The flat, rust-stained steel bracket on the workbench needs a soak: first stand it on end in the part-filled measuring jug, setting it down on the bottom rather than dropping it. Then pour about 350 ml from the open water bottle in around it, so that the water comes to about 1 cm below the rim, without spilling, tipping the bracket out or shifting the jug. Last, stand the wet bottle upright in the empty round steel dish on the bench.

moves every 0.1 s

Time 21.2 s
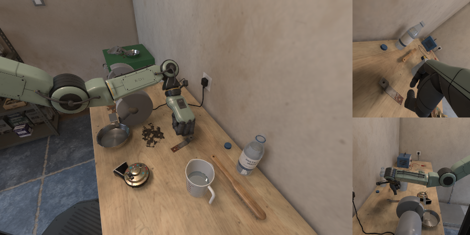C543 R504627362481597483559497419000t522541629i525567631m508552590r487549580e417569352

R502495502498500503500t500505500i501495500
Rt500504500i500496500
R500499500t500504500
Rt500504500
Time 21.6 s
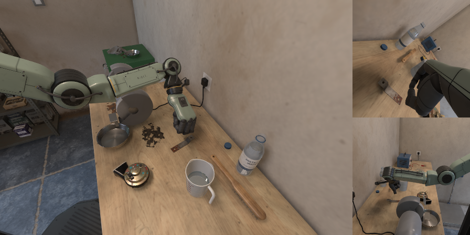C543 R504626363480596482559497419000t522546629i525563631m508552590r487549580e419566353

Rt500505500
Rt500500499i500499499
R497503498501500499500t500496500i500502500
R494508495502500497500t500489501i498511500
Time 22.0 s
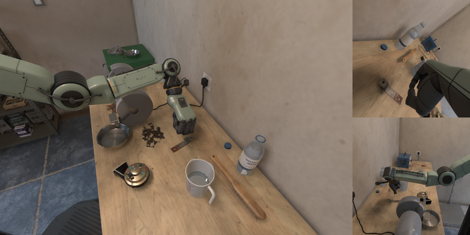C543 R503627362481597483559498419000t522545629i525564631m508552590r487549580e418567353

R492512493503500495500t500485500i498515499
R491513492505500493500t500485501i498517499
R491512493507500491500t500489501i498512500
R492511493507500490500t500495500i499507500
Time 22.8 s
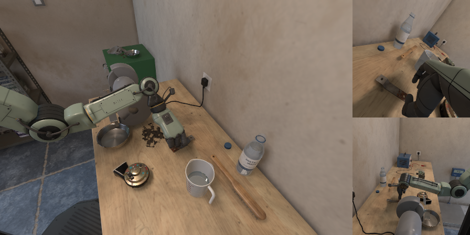C543 R498638357507600502558497419021t522528629i522585630m508552590r487549580e398589340

R494515496506500492500
R495517497505500493500
R497518498503501495500
R499518499
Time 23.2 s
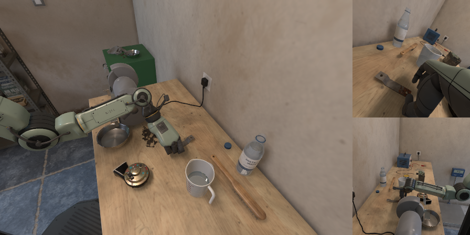C543 R496645356516598508558497418021t522528629i522585630m508552590r487549580e390594335

R500516500
R500514500
R500511500
R500509500
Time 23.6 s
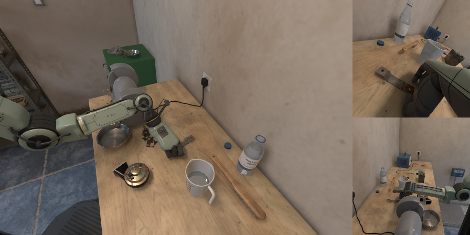C543 R497651356516598508557497418021t522528629i522585630m508552590r487549580e390594335

R500505500
hold
Rt501499500
hold
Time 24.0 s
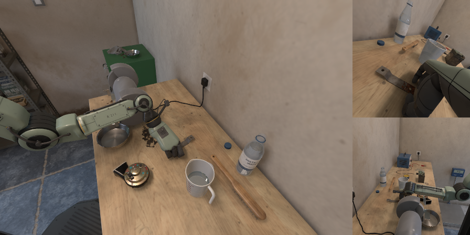C543 R497651356516598508557497418021t522528628i522585630m508552590r487549580e390594335

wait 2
R500501500i500499500
Rt500503501i500496500
Rt500504501i500495500
Ri500495500
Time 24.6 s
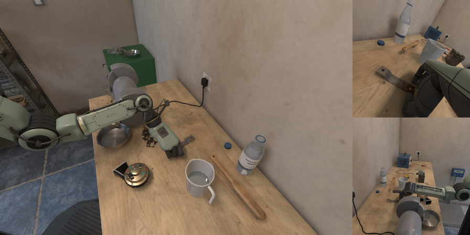C543 R497651356516598508557497418017t522530629i523581630m508552590r487549580e390594335

R499501499t500503500i500495500
Rt500503500i501495500
Rt500503500i501495500
Rt500503500i501495500
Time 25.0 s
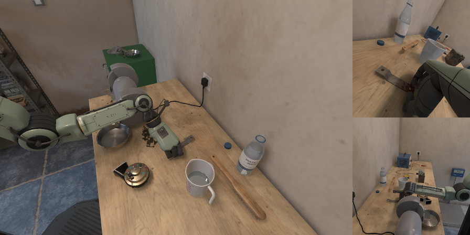C543 R496651356516598508557497418011t522533629i524575631m508552590r487549580e390594335

Rt500503500i500495500
Ri500498500
Rt500501499i500498498m500500499r500500499
Rt500503499i501496498m500499496r500500496
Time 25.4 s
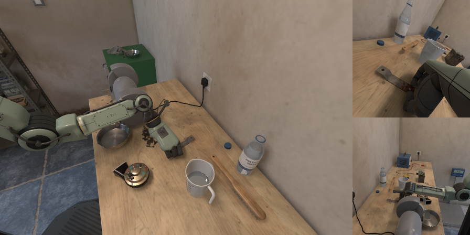C543 R496651356516598508557497418010t523534629i524574631m508552589r487549579e390594335

hold
Rt500503499i501495498m500500496r500500496
Rm500500496r500500497
Rm500500496r500500497
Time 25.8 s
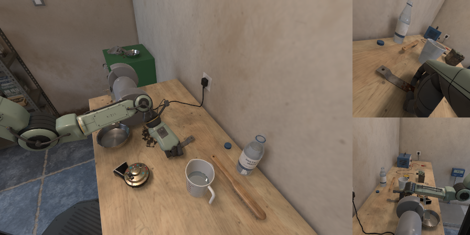C543 R496651356516598508557497418009t523535629i524575631m508552584r487549574e390594335

Rm500500496r500500497
Rm500500496r500501497
R501500500
R501498500m500501498r500501498
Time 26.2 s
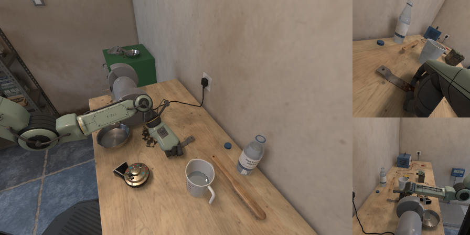C543 R496651356516598508557497418009t523535629i524574631m508552579r487550571e390594335

R501495500
R500493501
R500492501m500501499r500501499
R500491501
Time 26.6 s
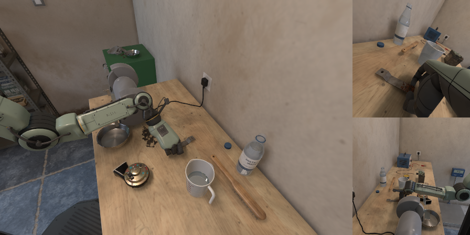C543 R497648356516598508557497418010t523535629i524574631m508553578r487551570e390594335

R501491500500500501500
R502491501499499502500
R502490501497500503500
R502489502497500504500
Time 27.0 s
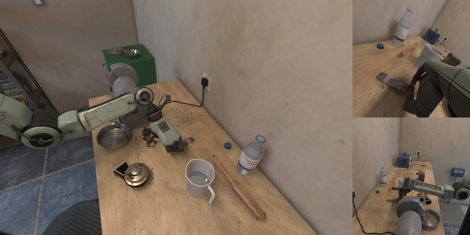C543 R497644357512599505558497418010t523535629i524574631m508554578r487551569e392593336

R504489503497500505500
R504489503496500506500
R505488504495500506500
R506487505495500507500
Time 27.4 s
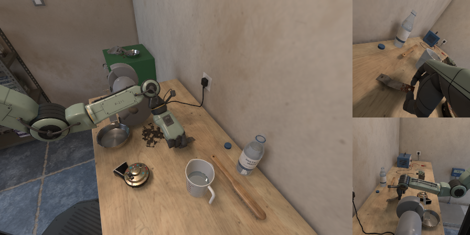C543 R499639358503600499558497419010t523535629i524574631m508554578r487551569e398588340

R506487505495500507500
R506487505495500507500
R507488505495500507500
R507488505495500507500
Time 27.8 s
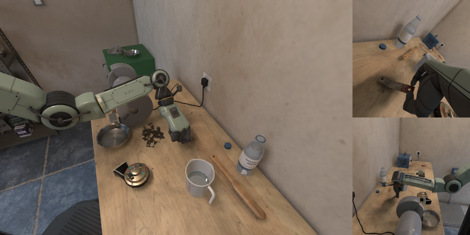C543 R501634360492599491558497419010t523535629i524574631m508554578r487551569e407580346

R507489505495500506500
R507489504496500506500
R506489504496500506500
R505490504496500505500
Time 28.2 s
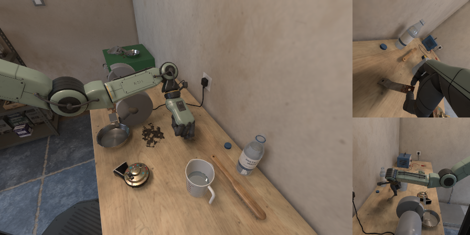C543 R504629361483597485559497419010t523535629i524574631m508554578r487551569e416571351

R505491504497500505500
R504491503497500505500
R503492502497500503500
R502494502498500502500
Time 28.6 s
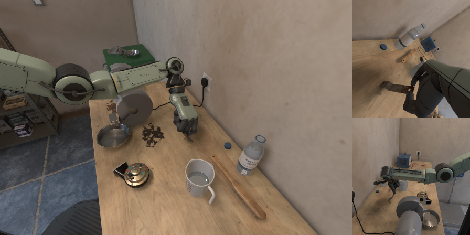C543 R505625362477595480559497419010t523535629i524574631m508554578r487551569e421562354

R502495502499500502500
R502494502499500502500
R502495501499500502500
R502495501499500501500
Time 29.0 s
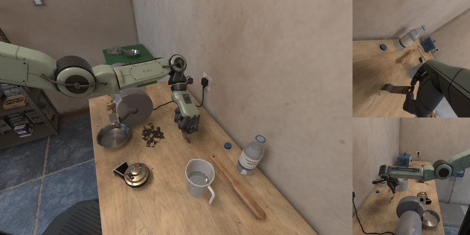C543 R506623363474594479559498419010t523535629i524574631m508554578r487551569e424557356

R501496501499500501500
R500496501
R500495500
R499496500
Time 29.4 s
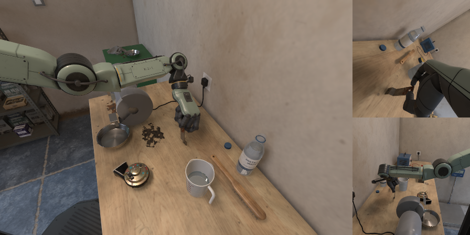C543 R506621363474594478559497419010t523535629i524574631m508554578r487551569e425555357

R500495500
R500493500
R501491500
R500491500
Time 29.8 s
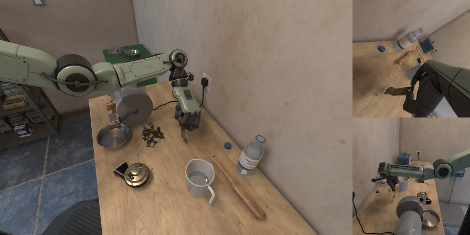C543 R506618363474594478559498419010t523535629i524574631m508554578r487551569e425556357

R500487499
R500485497500499500500
R501482493500498500500
R502479488500497500500
